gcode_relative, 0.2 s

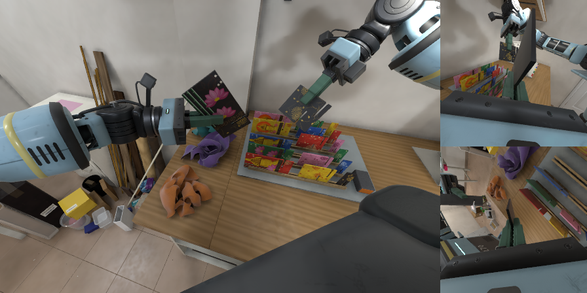R 458 -357 287, -2 60 -80, 25 -77 -59, 3. L 477 -126 278, -21 -98 -4, -98 21 0, 3. Base. Camera 190 -27 507, 64 -23 -73, -34 -94 0

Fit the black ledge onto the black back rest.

T1 G91 G1 X1.6 Y17.6 Z14.6 A4.7 B2.3 C-5.8 S0.1
T2 G91 G1 X0.0 Y0.0 Z0.0 A0.0 B0.0 C0.0 S0.0
